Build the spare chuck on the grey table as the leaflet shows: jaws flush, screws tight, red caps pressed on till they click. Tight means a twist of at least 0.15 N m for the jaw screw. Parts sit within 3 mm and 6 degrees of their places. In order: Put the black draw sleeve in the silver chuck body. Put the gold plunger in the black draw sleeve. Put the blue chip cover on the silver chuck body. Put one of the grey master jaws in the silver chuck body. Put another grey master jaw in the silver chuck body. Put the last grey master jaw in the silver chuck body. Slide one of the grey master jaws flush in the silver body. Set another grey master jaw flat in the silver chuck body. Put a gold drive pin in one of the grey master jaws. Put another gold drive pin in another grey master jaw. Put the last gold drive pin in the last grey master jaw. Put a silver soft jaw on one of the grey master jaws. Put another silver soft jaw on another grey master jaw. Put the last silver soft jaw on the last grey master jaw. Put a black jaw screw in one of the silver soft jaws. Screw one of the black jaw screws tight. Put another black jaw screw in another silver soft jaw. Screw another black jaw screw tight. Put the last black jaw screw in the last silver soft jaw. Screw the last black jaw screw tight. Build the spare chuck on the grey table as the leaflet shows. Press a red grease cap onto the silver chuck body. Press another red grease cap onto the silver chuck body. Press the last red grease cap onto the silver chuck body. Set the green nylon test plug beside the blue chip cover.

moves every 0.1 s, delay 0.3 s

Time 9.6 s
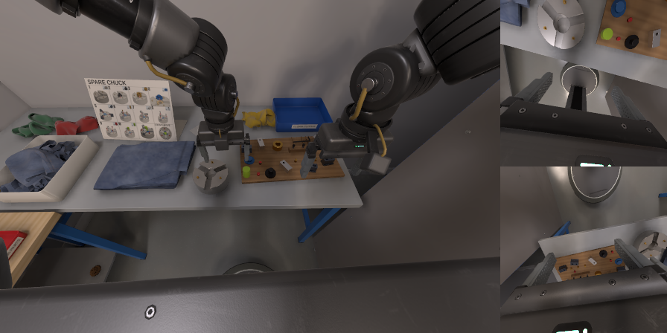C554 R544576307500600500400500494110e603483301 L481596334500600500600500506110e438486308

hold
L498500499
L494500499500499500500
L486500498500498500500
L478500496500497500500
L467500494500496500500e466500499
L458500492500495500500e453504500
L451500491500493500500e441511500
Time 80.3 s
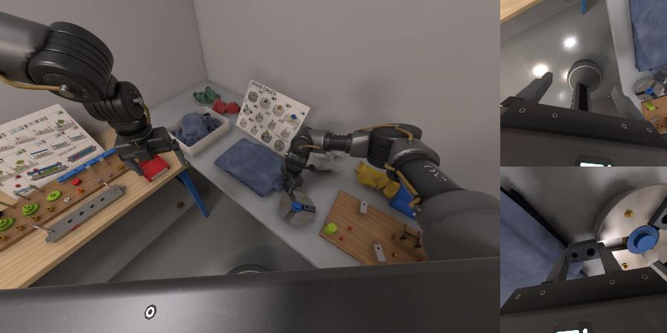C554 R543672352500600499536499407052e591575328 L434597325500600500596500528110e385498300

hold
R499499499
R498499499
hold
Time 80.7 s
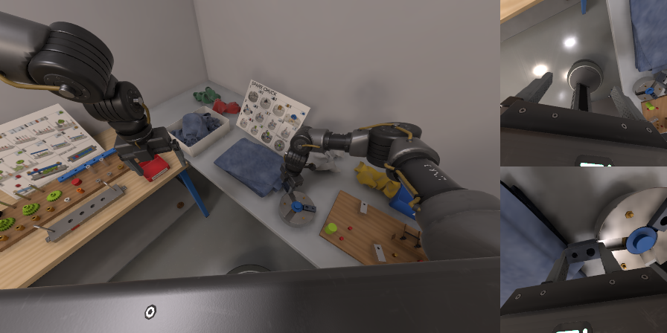C554 R543672352500600499538499408052e591575328 L434597325500600500596500528110e385498300

R500499498500501500500
R501499498500503500500
R502499497500505500500
R503499496500506500500
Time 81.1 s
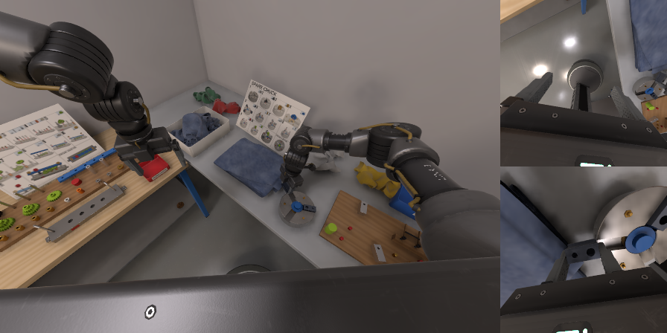C554 R543672352500600499538499408052e591575328 L434597325500600500596500528110e385498300

R504499494499506500500
R505499491499505499500
R505499489499504499500
R501498498500500500500
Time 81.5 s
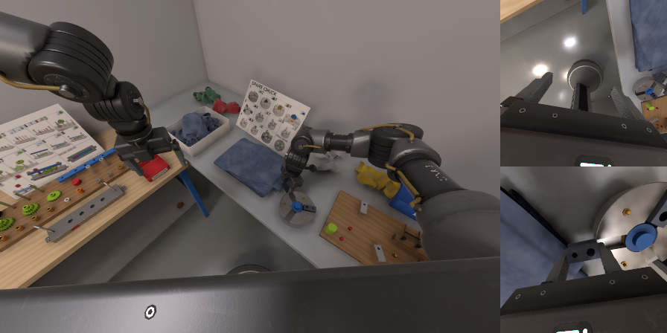C554 R543672351500600500533500406052e592575327 L434597325500600500596500528110e385498300

R500498498
hold
hold
hold
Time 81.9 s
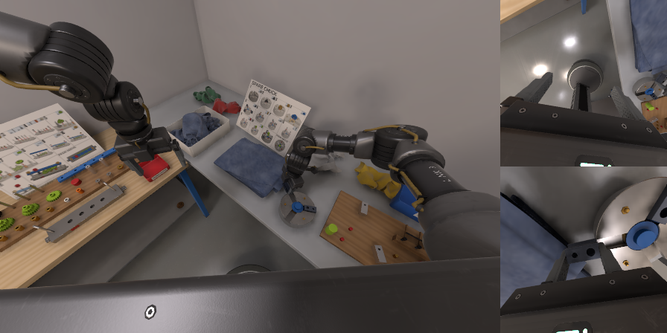C554 R544671351499600501530501405052e594576327 L434597325500600499596500528110e385498300

hold
hold
R500500499499496500500 L500499498
R499500501498491499500
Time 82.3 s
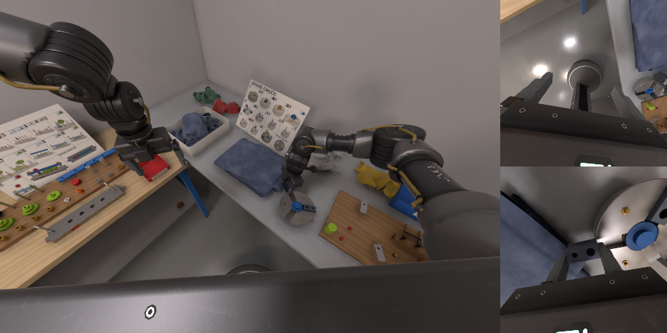C554 R543671352499600501530501405052e593576327 L434597325500600500596500528110e385498300

R498500501498491499500
R498499501
R500499498
hold
